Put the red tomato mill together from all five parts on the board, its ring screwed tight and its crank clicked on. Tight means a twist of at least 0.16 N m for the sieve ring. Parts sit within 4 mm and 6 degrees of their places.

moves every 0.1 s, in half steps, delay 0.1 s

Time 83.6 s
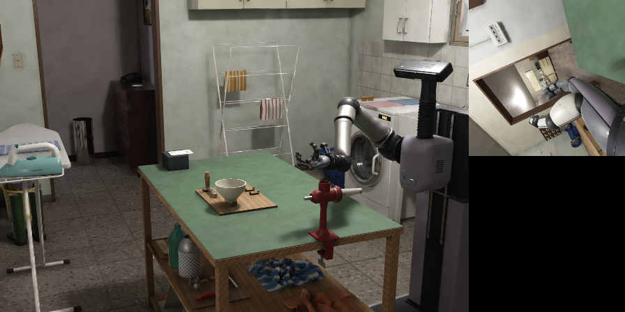C514 R558616736462425446422558476046t512510605i520569605m505569605r491534555e615593819

R447480514541490518500
R449476508542486514500
R452472505540484510500
R461472501536482506500
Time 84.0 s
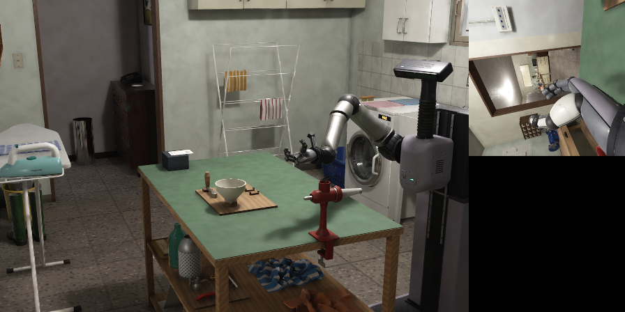C514 R550613737472436429418555483046t512510605i520569605m505569605r491534555e616591823

R469476499530484504500
R482484499521488502500
R491492500
hold
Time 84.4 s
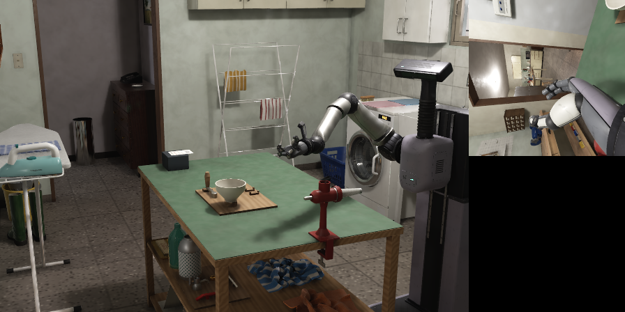C514 R545610737480448417419556485046t512510605i520569605m505569605r491534555e616591828

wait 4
R504498498
hold
hold
R504498498 B499499502
B496496509
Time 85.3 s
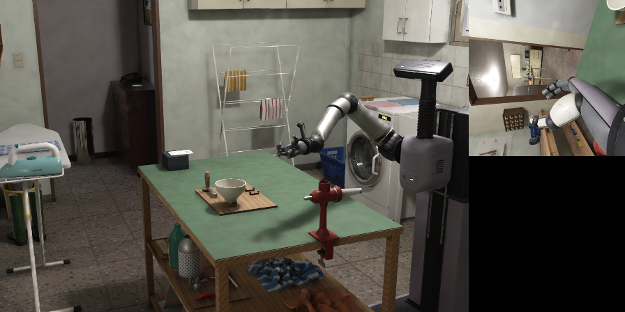C514 R545610737480449417419556485046t512510605i520569605m505569605r491534555e616591829

B492490520
B488484532
B484479543
B480475552
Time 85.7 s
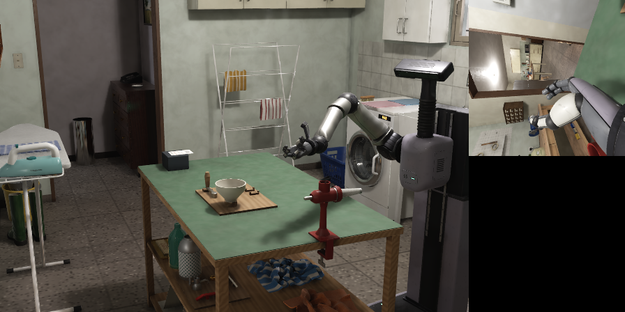C514 R552610732486449415420556479046t512510605i520569605m505569605r491534555e616591829

B477470560
B475467567
B473464572
B472462575
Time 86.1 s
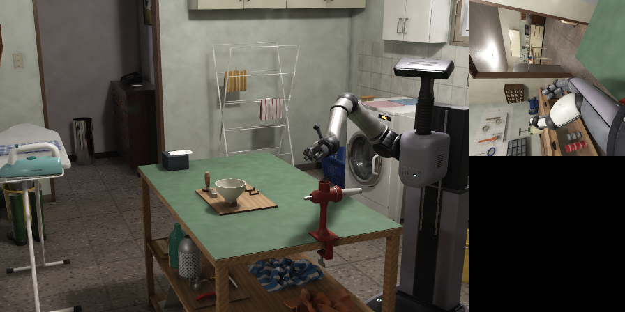C514 R571610722503449414425556464046t512510605i520569605m505569605r491534555e615591829

B472461578
B472461578
B472462576
B473464573
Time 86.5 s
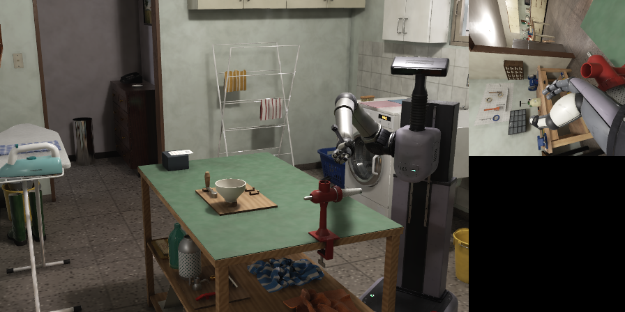C514 R596610715522449417436556448046t512510605i520569605m505569605r491534555e614591829

B475466568
B477470561
B480474554
B483478545
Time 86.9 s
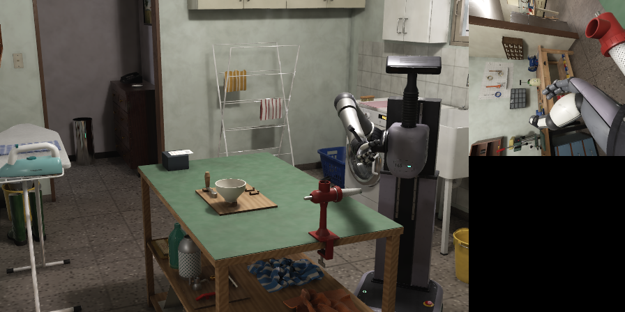C514 R619610714538449423448556436046t512510605i520569605m505569605r491534555e614591829

B487483534
B491489523
B495495512
hold
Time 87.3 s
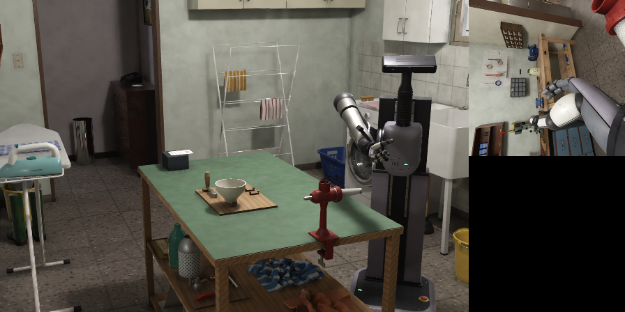C514 R629610715546449427454556431046t512510605i520569605m505569605r491534555e613591829

hold
hold
hold
hold
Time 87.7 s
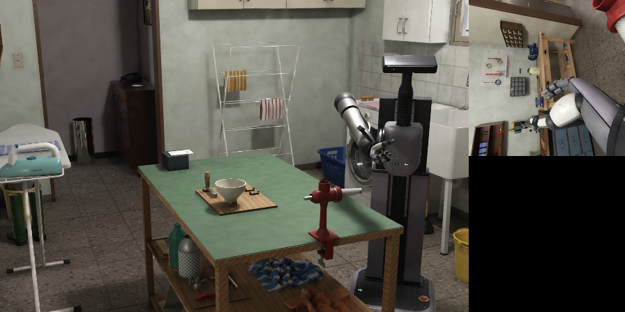C514 R630610714546449427454556431046t512510605i520569605m505569605r491534555e613591829

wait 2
R501498502499500503500
R492494502501500511500
R479490503498500525500e485502511
R460484505499502545500e473504519
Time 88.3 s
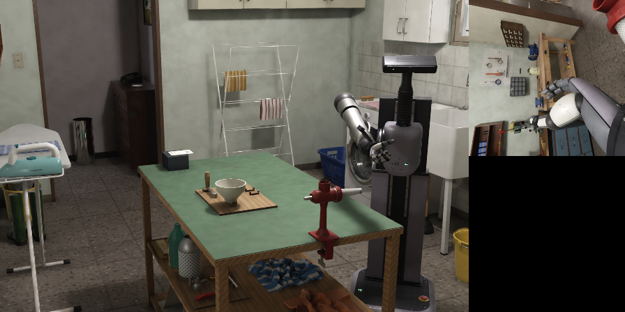C514 R629610714548450427452554431046t512510605i520569605m505569605r491534555e613591830

R439482511499504564500e464506528
R413484516501508583500e455508536
R385492522506512603500e446512545
R352504533511516618500e438518553
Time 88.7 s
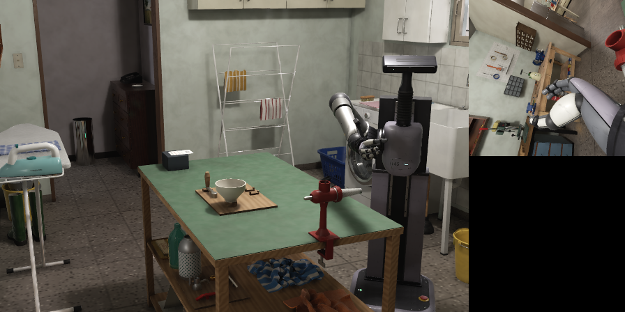C514 R620608716559468426436536432046t512510605i520569605m505569605r491534555e608592834

R319520546519520632500e435524561
R285538564529526643500e434532568
R252556588541532651500
R225574616556536650500
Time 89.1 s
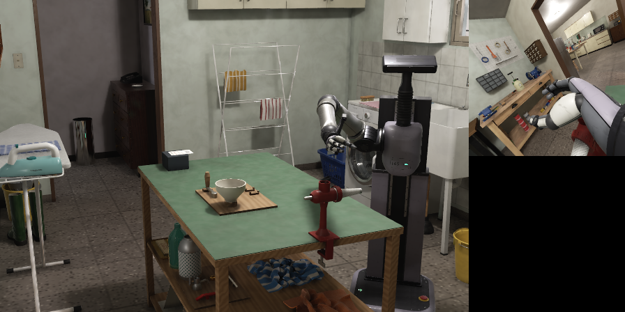C514 R590613723555522419420485442046t512510605i520569605m505569605r491534555e597595844

R209584647571538645500e440554576
R204594680586542639500e444560574
R213598709600542626500e451564571
R235596732608542609500e459564565
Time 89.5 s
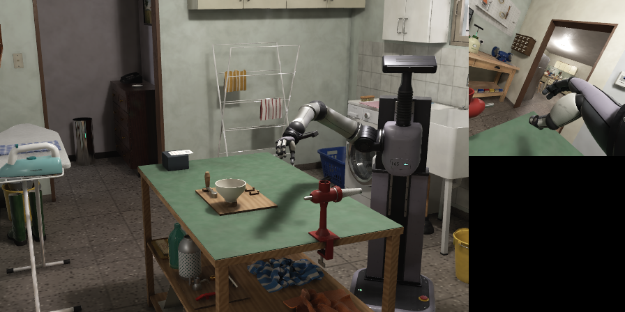C514 R539629747491576435442443442046t513510605i520569605m505569605r491534555e586604857

R269590745613542591500e468564559
R308580747611540574500e474562554
R349568732606536557500e480560547
R389556708596532542500e484552536
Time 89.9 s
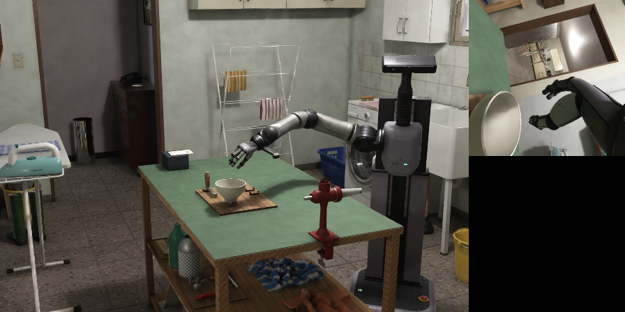C514 R494646790435576497455459420046t513510605i520569605m505569605r491534555e580615868

R421542673581526529500e491540528
R448530632564522519500e497532521
R470518589543514513500e495524513
R489508547525508506500
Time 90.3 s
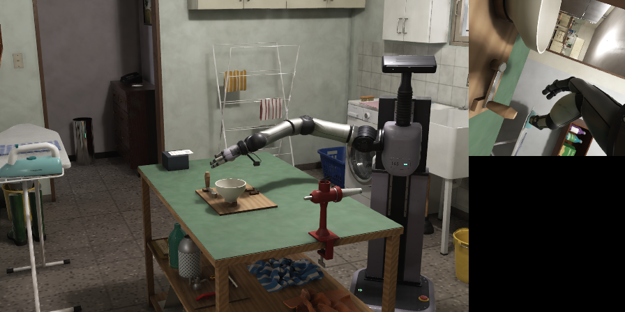C514 R477654824425551543447493416046t513510605i520569605m505569605r491534555e578624874

hold
R502498504
hold
hold
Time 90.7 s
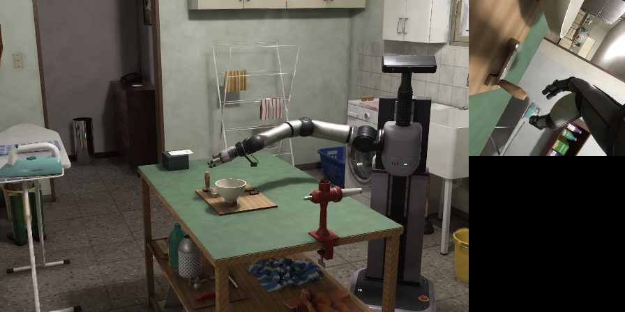C514 R476655831426544551444500417046t513510605i520569605m505569605r491534555e578625875

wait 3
R504496498
hold
R504496498
hold
hold
R502500499
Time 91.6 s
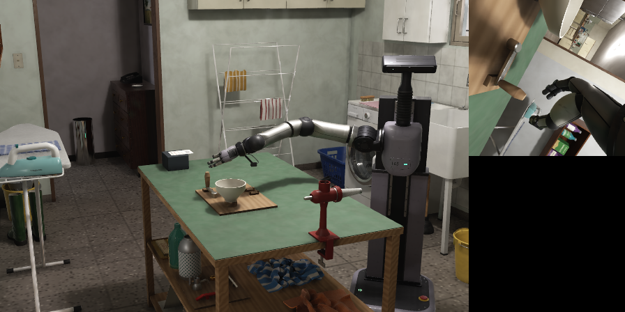C514 R476655830426544551444500417046t513510605i520569605m505569605r491534555e578625875

R503518492
R501536484
R494550487501498502500
R485554496
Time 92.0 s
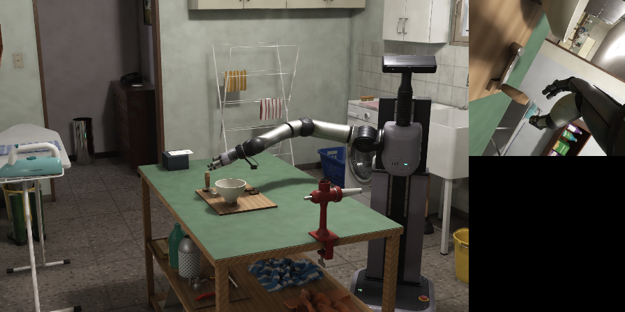C514 R475659829426544551444500417046t513510605i520569605m505569605r491534555e578625873

R477552508
R474548516
R475542518
R477536517
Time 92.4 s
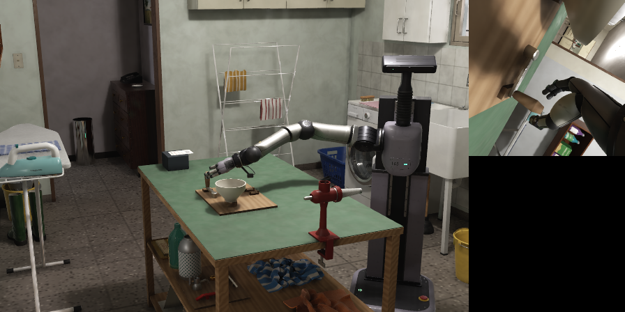C514 R471668830425543550444500417046t513510605i520569605m505569605r491534555e577627868

R485524511
hold
hold
Rt500504500i500496500m500496500
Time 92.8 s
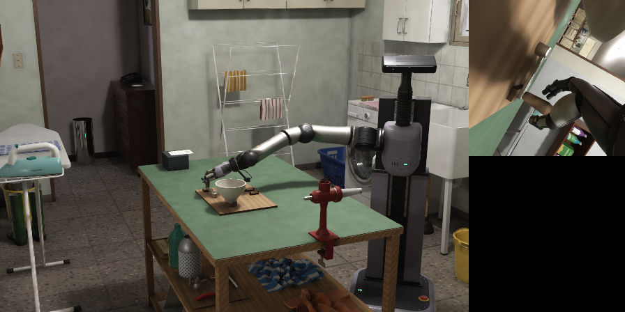C514 R468672832425543550445500417046t513510605i520569605m505569605r491534555e577630863

Rt500505500i500495500m500495500
Rt500505500i500495500
Rt500504500i500495500m500495500
Rt500504500i500495500m500496500
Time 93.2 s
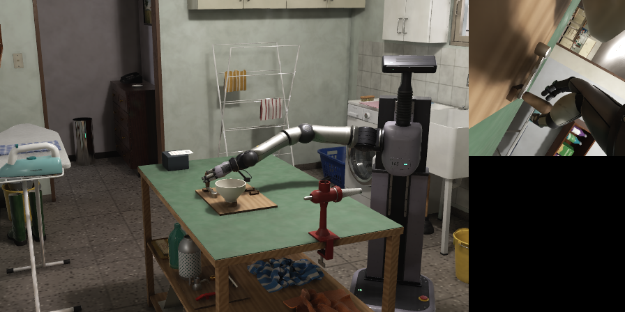C514 R468672832425543550445500417037t513514605i520564605m505564605r491534555e577630863

Rt500504500i500495500m500496500
Rt500504500i500495500m500496500
Rt500504500i500495500m500496500
Rt500505500i500495500m500496500
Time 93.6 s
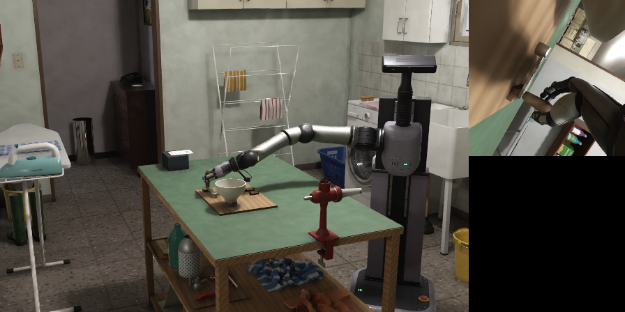C514 R468672832425543550445500417027t513519605i520558605m505559605r491534555e577630863

Rt500505500i500495500m500496500
Rt500505500i500495500m500496500
Rt500500499i500501500m500496500
Rt500506498i499497499m500498499
Rt501513496i499494498m500496498r500500498
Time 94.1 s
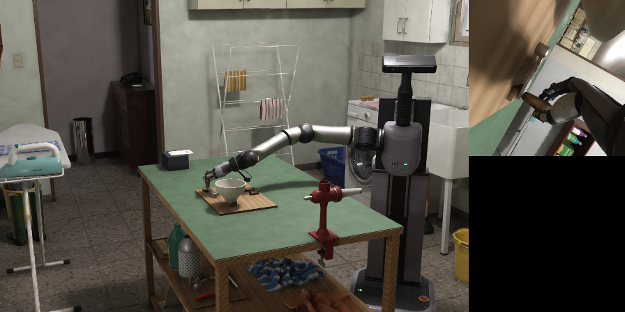C514 R468672832425543550445500417020t513522605i520554606m505555605r491534555e577630863

Rt502519494i499491497m500494497
Rt501517495r500500498
Rm500493497r500500498
Rr500500498
Rr500500498
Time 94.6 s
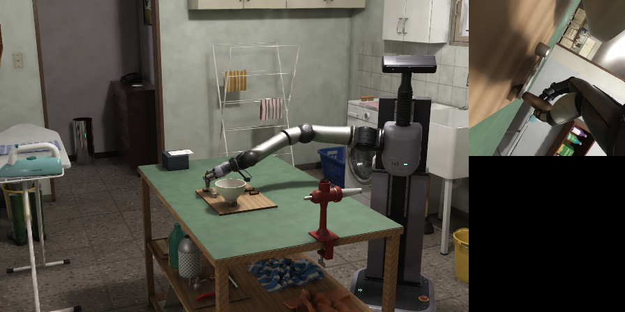C514 R468672832425543550445500417018t513523604i520553605m505555605r491534553e577630863

hold
Rr500500498
R503488501
R503470501
R505444502500502500500r500501498
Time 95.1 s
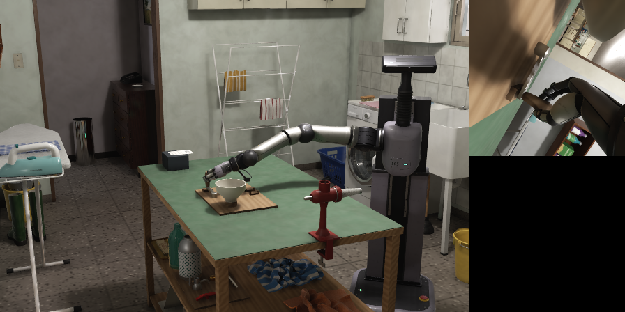C514 R468671832425543550445500417018t513523604i520553605m505554605r492534550e577630863

R512420501502506499500
R522400496504514498500
R535386490505520496500e510452502
R550380479505524491500t502517495r500501499e513448490
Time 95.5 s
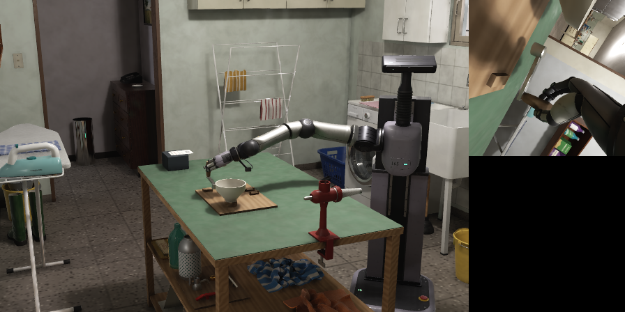C514 R470658832428543554440501420018t513523604i520553605m505555605r491535548e578625866

R564382466503524488500e516446477
R575394452501522482500
R582404440497518479500
R586418429493512479500
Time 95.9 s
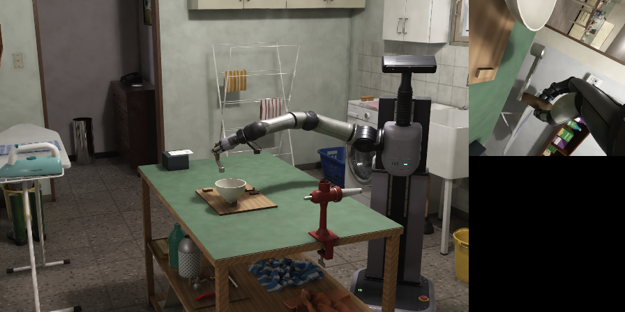C514 R481639826440548564430508429018t513524604i520553605m505555605r491536547e580615863

R591428421488506479500
R591440416484502479500
R592446413481496478500
R593456411479492479500
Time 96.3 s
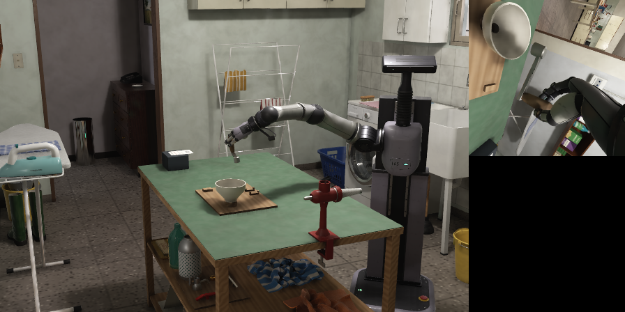C514 R496627812449560562429511430018t513524604i520553605m505555605r491536547e585607856

R594462408477490480500e520478476
R593468406476486480500e517482479
R593474406476484480500e514486483
R593480406474482481500
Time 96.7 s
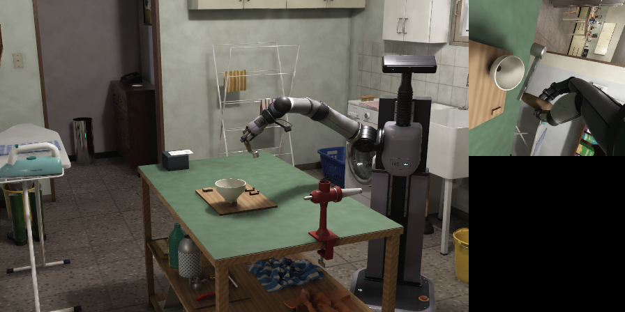C514 R514621793453575547437509423018t513524604i520553605m505555605r491536547e589602851

R593484406472480482500
R594488404472476482500
R595492405470474483500
R595496405470474483500
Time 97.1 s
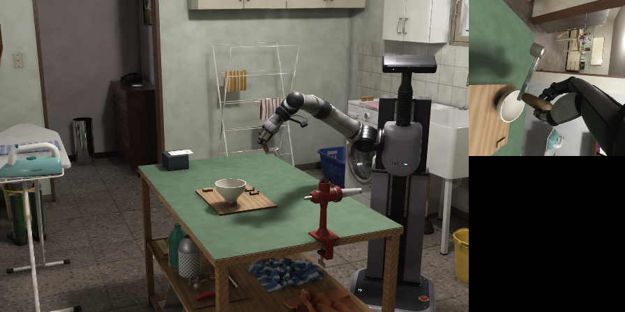C514 R528620778456585531447503416018t513524604i520553605m505555605r491536547e591600849

R594498408470472483500
R594502408470470483500e498508490
R595506410470470483500e496512491
R595508410471468485500e497514488
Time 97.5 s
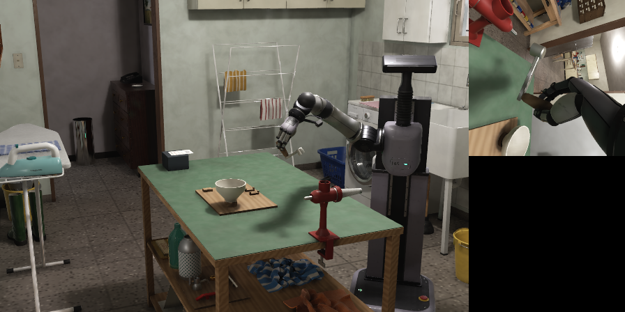C514 R544620760462592508461492408018t513524604i520553605m505555605r491536547e592599847

R596512412471466485500e496514486
R597512414472464487500e497516484
R598516417472464487500t503516495e496520482
R599518419472464487500e496524478
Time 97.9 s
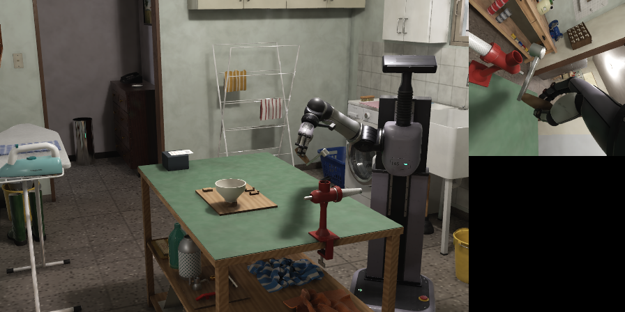C514 R561623744471594485479479405018t513524604i520553605m505555605r491536547e592601845

R600520421472462487500
R601524423474460488500
R603526426475460489500
R604528430478460490500
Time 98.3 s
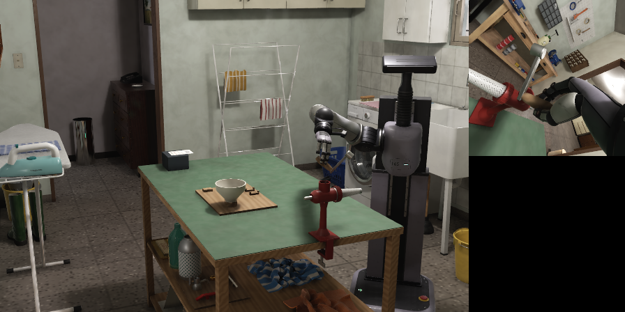C514 R578627729484592465499465406018t513524604i520553605m505554605r491536547e592606840

R609528435479458492500
R611532440480458494500
R614534447480456496500
R617536457484456499500
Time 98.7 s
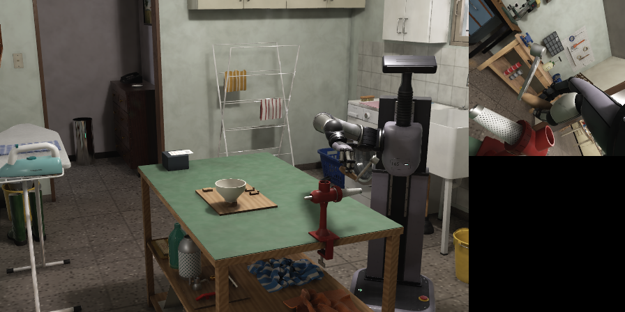C514 R597632717498588452520453414018t513524604i520553605m505554605r491536547e593612832

R617536466486458502500e510556456
R606532477488464503500
R587526488491472504500
R560516497495482504500
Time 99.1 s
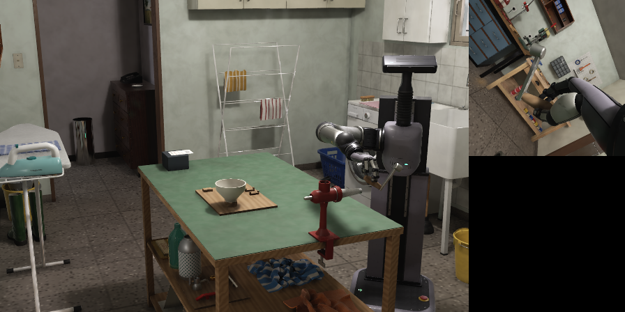C514 R617639711509584446540447425018t513524604i520553605m505554605r491536547e594620825

hold
R514500502498496501500
hold
hold
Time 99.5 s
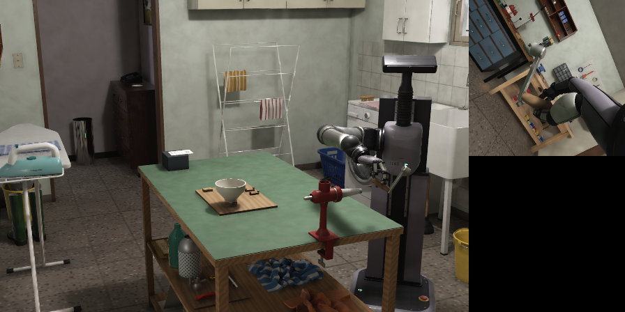C514 R622640710511583445545447428018t513524604i520553605m505554605r491536547e595623823

hold
hold
hold
R503498503
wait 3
B501501500
B504504499
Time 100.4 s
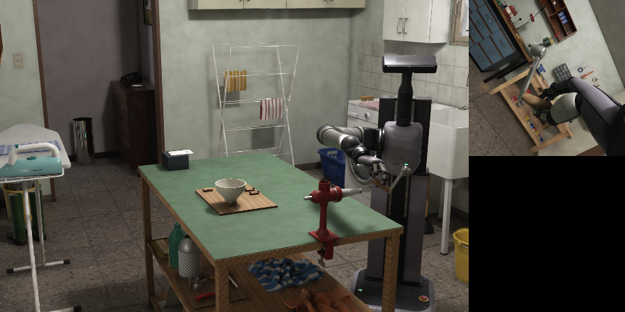C514 R622640710511583445545447428018t513524604i520553605m505554605r491536547e595623823

B509508497
B513512496
R504500498 B518517495
B522521494
